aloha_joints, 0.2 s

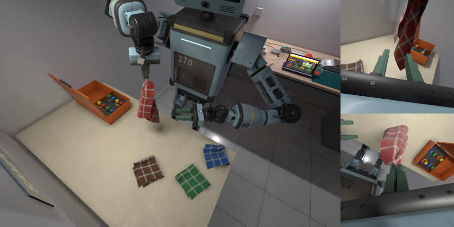R joints 127 17 -99 85 121 -100 21, 420 -72 440, -9 -11 -99, 71 -70 1, 2. L joints 37 60 -63 130 -37 -6 -91, 372 87 247, 53 -85 -7, -85 -53 0, 34. Torso joints 518. Base. Camera 850 306 831, -58 -33 -74, -54 84 6
[0.644, 1.049, -1.107, 2.270, -0.640, -0.110, -1.595, 0.31, 2.217, 0.291, -1.734, 1.476, 2.104, -1.749, 0.364, 0.02, 0.518, 0.000, 0.000, 0.000]

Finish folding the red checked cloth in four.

[0.648, 1.029, -1.127, 2.275, -0.646, -0.153, -1.608, 0.31, 2.223, 0.294, -1.748, 1.467, 2.130, -1.738, 0.514, 0.01, 0.518, 0.000, 0.000, 0.000]
